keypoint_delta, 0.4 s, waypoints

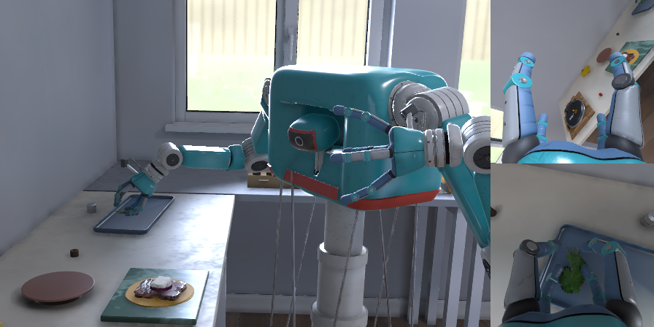R -369 497 1678, -67 73 -14, 36 48 80, 46, tips 0 -30 122, 26 0 122, 0 30 122, -30 0 122. L 164 173 902, -95 15 28, 30 11 95, 126, tips 0 73 123, 73 0 123, 0 -73 123, -73 0 123. Base. Camera 569, 0 21 98, 100 -2 0

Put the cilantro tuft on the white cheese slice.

R527453427521507480495493462t500500500i500500500m500496499r504500499 L500500500 B500500500
